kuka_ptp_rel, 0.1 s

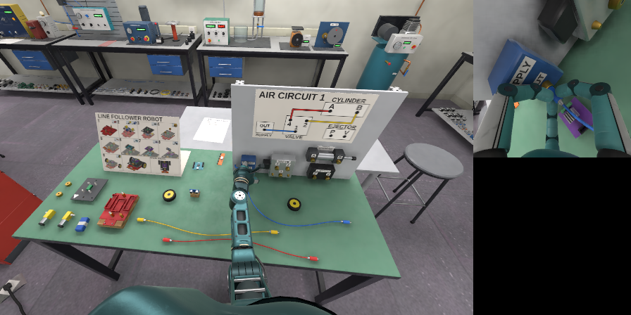R joints -44 21 68 98 12 73, 567 390 61, 68 30 -67, -50 -48 -72, 8, tips 0 -7 131, 13 7 137, -13 8 137. Torso joints 716. Base. Head 41 46. Camera 87 49 772, 53 46 -72, 65 -76 0

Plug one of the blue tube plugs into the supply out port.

PTP_REL {A1 0.02, A2 -0.26, A3 0.50, A4 0.89, A5 -0.01, A6 -0.91}
GRIP(0.0)
SET_thumb({thumb_x 0.0, thumb_y -1.9, thumb_z 1.9})
SET_index({index_x 5.0, index_y 3.0, index_z 6.0})
SET_middle({middle_x -5.0, middle_y 3.0, middle_z 6.0})
